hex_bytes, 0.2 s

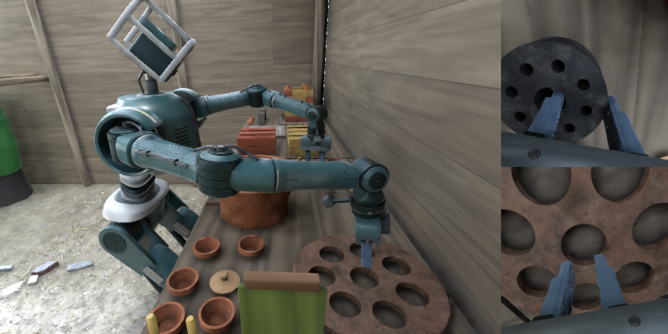R 249 441 491, 9 100 -3, 35 0 94, 24. L 238 415 981, 1 100 0, -92 1 39, 42. Base. Camera 527, -2 38 92, 100 5 0

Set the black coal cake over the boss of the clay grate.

800800800800800800C7D8FD8555FC7F67F7890B44800800800
